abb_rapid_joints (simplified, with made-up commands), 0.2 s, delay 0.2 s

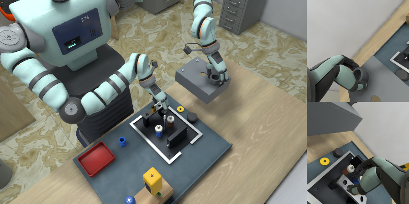R joints 67 7 -67 95 65 -125 130, 433 104 121, 0 0 -100, 100 -1 0, 41, tips 13 12 104, 18 66 105, 3 66 105. L joints 78 79 -73 109 82 -69 76, 544 291 224, -2 0 -100, -100 0 2, 32, tips 12 -17 104, 17 -61 105, 3 -62 105. Torso joints 251. Base. Camera 864 -262 877, -49 37 -79, 66 75 -5
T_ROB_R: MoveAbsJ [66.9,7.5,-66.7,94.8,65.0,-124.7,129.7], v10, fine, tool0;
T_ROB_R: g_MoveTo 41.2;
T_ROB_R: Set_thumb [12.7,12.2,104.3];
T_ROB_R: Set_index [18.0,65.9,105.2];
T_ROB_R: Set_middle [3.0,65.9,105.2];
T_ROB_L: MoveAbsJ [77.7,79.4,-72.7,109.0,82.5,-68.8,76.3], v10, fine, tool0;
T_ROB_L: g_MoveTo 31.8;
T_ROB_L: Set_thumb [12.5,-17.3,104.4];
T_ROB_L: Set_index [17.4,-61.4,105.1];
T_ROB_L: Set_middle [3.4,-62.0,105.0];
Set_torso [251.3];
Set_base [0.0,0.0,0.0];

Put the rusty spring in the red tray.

T_ROB_R: MoveAbsJ [71.2,6.5,-66.2,83.8,61.2,-112.4,119.8], v300, fine, tool0;
T_ROB_R: g_MoveTo 41.9;
T_ROB_R: Set_thumb [12.8,12.4,104.3];
T_ROB_R: Set_index [18.0,66.3,105.2];
T_ROB_R: Set_middle [3.1,66.2,105.2];
T_ROB_L: MoveAbsJ [77.8,79.3,-72.8,108.9,82.8,-69.0,76.3], v10, fine, tool0;
T_ROB_L: g_MoveTo 17.1;
T_ROB_L: Set_thumb [15.8,-47.3,93.3];
T_ROB_L: Set_index [16.8,-41.5,99.2];
T_ROB_L: Set_middle [3.3,-52.0,102.5];
Set_base [0.2,-0.1,0.0];
